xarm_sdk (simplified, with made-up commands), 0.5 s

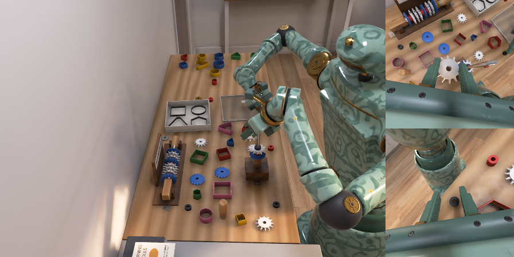R 295 -289 51, -38 59 -71, 84 55 1, 37. L 501 2 246, 27 -52 -81, -88 -47 1, 37. Base. Camera 818 816 937, -13 -78 -61, -97 22 -6
right.set_servo_cartesian([295.2, -289.3, 50.7, 179.5, -44.9, 123.7])
right.set_gripper_position(289)
left.set_servo_cartesian([501.1, 2.0, 245.9, 179.5, -35.9, -61.4])
left.set_gripper_position(282)
base.move(0.0, 0.0, 0.0)

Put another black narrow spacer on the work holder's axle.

right.set_servo_cartesian([295.3, -289.0, 50.6, 179.8, -44.8, 123.6])
left.set_servo_cartesian([435.4, -18.2, 290.6, 179.3, -33.8, -70.7])
left.set_gripper_position(245)
